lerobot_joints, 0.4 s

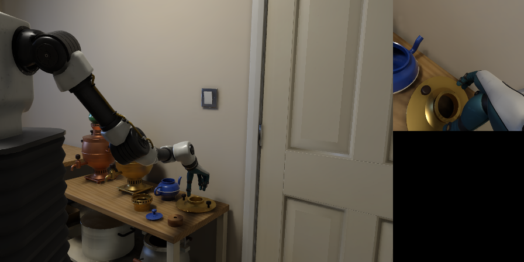R joints 16 30 59 12 -44 28, 477 -544 73, 0 0 -100, 82 -57 0, 84, tips 15 -3 125, 24 96 126, 6 96 125, -10 40 66, -21 39 60. Torso joints 437. Base. Camera -791 -583 525, 99 3 -15, 3 -100 2
{"j1.pos": 15.8, "j2.pos": 29.6, "j3.pos": 58.6, "j4.pos": 12.2, "j5.pos": -43.9, "j6.pos": 27.8, "grip.pos": 88, "thumb_x.pos": 14.8, "thumb_y.pos": -3.0, "thumb_z.pos": 124.5, "index_x.pos": 23.7, "index_y.pos": 95.8, "index_z.pos": 125.5, "middle_x.pos": 6.3, "middle_y.pos": 96.3, "middle_z.pos": 125.5, "ring_x.pos": -10.1, "ring_y.pos": 39.8, "ring_z.pos": 65.9, "little_x.pos": -21.3, "little_y.pos": 39.3, "little_z.pos": 59.8, "t1.pos": 436.9, "forward.pos": 0.0, "left.pos": 0.0, "turn_left.pos": 0.0}

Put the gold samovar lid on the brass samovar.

{"j1.pos": 19.9, "j2.pos": 27.0, "j3.pos": 47.2, "j4.pos": 10.5, "j5.pos": -36.6, "j6.pos": 25.5, "grip.pos": 87, "thumb_x.pos": 14.9, "thumb_y.pos": -2.9, "thumb_z.pos": 124.5, "index_x.pos": 23.7, "index_y.pos": 96.0, "index_z.pos": 125.5, "middle_x.pos": 6.2, "middle_y.pos": 96.0, "middle_z.pos": 125.3, "ring_x.pos": -10.2, "ring_y.pos": 39.8, "ring_z.pos": 65.6, "little_x.pos": -21.0, "little_y.pos": 39.4, "little_z.pos": 59.9, "t1.pos": 436.9, "forward.pos": -0.1, "left.pos": 0.3, "turn_left.pos": 0.0}
